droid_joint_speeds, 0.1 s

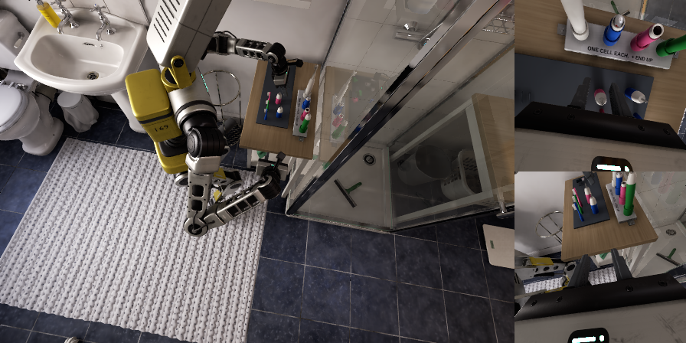R joints -31 31 38 139 -88 81 -47, 288 -247 136, 44 69 -58, 84 -54 0, 39. L joints 52 26 -53 101 -131 91 22, 498 73 93, 31 -20 -93, -56 -83 0, 35. Torso joints 381. Base. Camera 42 -573 973, 18 32 -93, 93 -37 5

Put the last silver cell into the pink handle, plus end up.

[0.00, 0.00, 0.00, 0.00, 0.00, 0.00, 0.00, 0.65, 0.32, 0.12, 0.02, -0.71, 0.43, 0.34, -0.57, 0.72, 0.000, 0.000, 0.000, 0.00]
